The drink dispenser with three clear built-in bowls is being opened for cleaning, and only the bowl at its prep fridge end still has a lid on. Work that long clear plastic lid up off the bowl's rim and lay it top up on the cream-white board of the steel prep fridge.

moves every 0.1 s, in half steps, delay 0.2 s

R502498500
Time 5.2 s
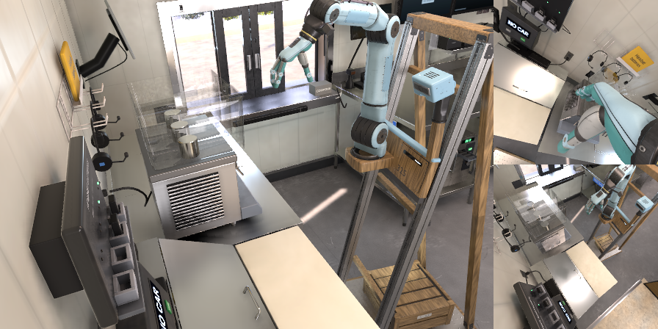C530 R533601558500600500402500482096t515488623i521606624m504606625r487607622l472604602e628580626

hold
Ri501500500r500489501l500498501
Ri502500500m501500500r500458494l502476507
Rm502500500r502437467l506446496
Rm502500500r503449447l507439468
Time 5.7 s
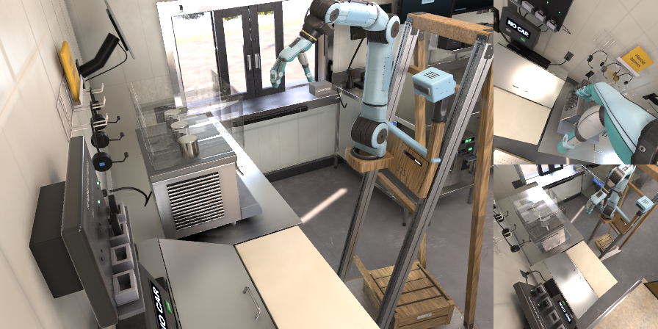C530 R533601558500600500402500482096t515488623i522605624m504606625r487600622l472602603e628580626

Ri501500500r502476456l505461455
Rr501496479l501489465
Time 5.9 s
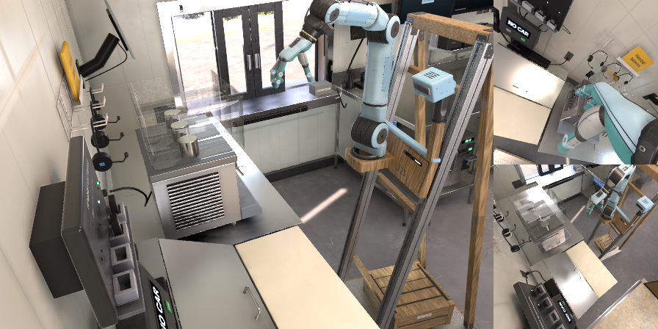C530 R533601558500600500402500482096t515488623i523605624m505606625r488551603l476563606e628580626

Rl500501483
Ri500498501r500501495
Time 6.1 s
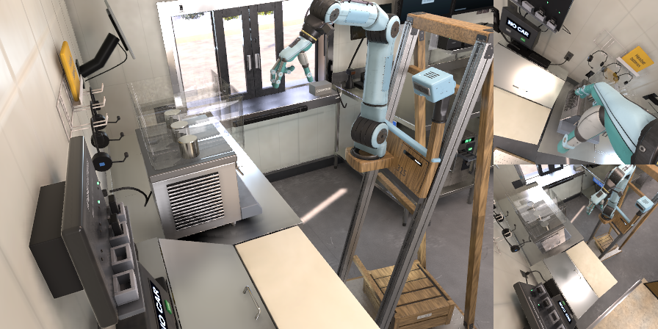C530 R533601558500600500402500482096t515488623i523605624m506606625r490540572l479538570e628580626

R496498504500502500500t500504501i500493501m500496500l501500497
R485498510498508502500t500507501i500490501m500493500
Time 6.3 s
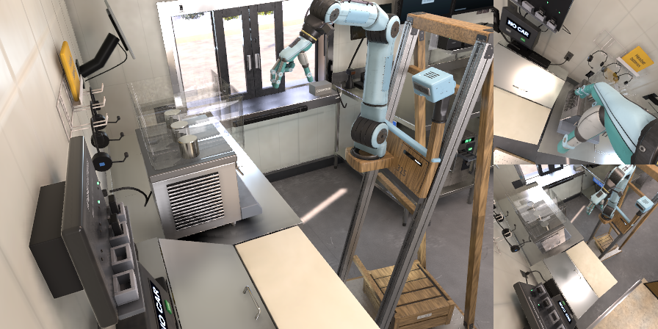C530 R533601558500600500402500482096t515488623i524605624m506606625r490539570l478539562e628580626

R466496520496514502500t500510501i500489500m500490500
R448496530494522503500t500510501i500490500m500489500
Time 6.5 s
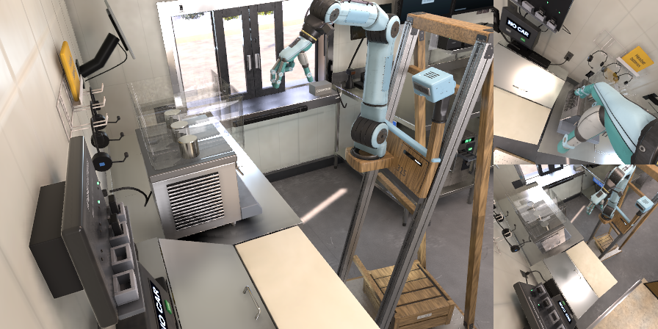C530 R533601558500600500401500483096t515490624i524600626m506604625r490540566l479539560e627580626

R427494542491530505500t500510500i500490500m500489500
R412494551491536507500t500511500i500489500m500489500
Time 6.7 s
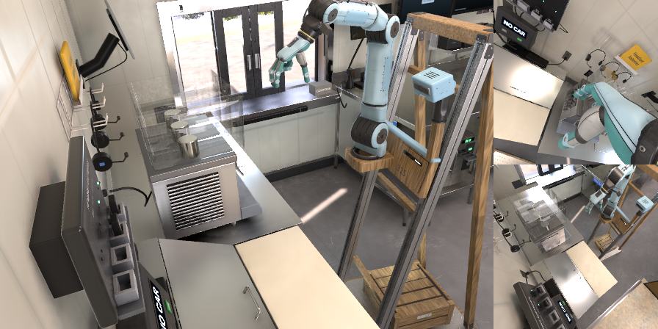C530 R530601560500600498401499487084t515496624i524593625m506598625r490540566l479539560e626580625

R403492558489540507500t500511500i500489500m500489500
R399492559489542507500t500511500i500489500m500489500
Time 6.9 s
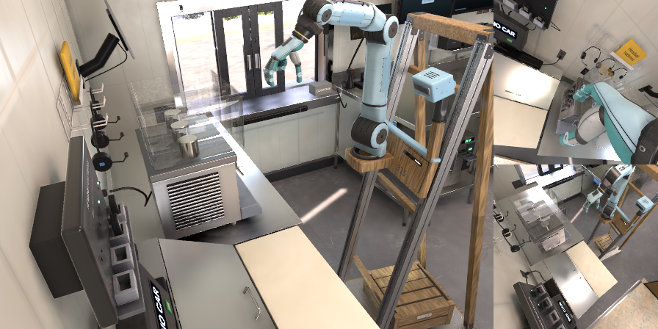C530 R523601564498600496400498497071t515503625i524587626m506591625r490540566l479539560e624579624

R397494561489544507500t500511500i500495500m500489500
R397494559489544507500t500509500i500496500m500495500
